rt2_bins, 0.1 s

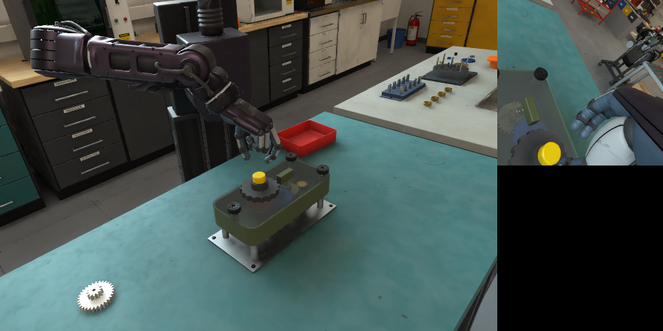R 473 -56 189, 0 0 -100, 55 84 0, 29, tips 13 19 105, 20 61 105, 5 61 105, -8 34 56, -18 33 50. Camera 1030 -274 518, -81 29 -51, 37 93 -6

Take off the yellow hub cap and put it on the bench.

0 128 129 122 128 128 128 151 128 128 128 128 128 128 128 128 128 128 128 128 128 128 128
